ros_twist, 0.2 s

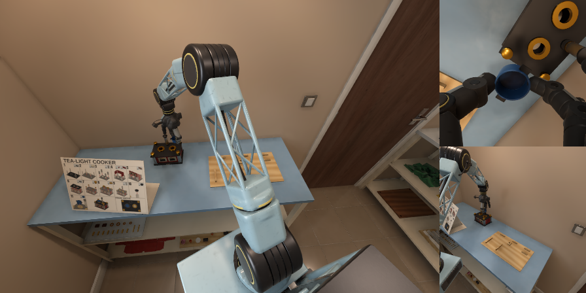R 803 55 1093, -1 0 -100, 99 14 -1, 39, tips 0 -33 176, 30 94 176, 0 30 178, -30 95 176. Base. Camera 12 165 1759, 63 -33 -70, -46 -89 0

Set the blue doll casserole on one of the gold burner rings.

twist: {linear: {x: 0.161, y: 0.200, z: -0.030}, angular: {x: -0.01, y: -0.01, z: 0.10}}
gripper: {position: 0.025}
thumb: {thumb_x: 0.000, thumb_y: 0.000, thumb_z: 0.000}
index: {index_x: 0.000, index_y: 0.000, index_z: 0.000}
middle: {middle_x: 0.000, middle_y: 0.000, middle_z: 0.000}
ring: {ring_x: 0.000, ring_y: 0.000, ring_z: 0.000}
cmd_vel: {linear: {x: 0.000, y: 0.000}, angular: {z: 0.00}}
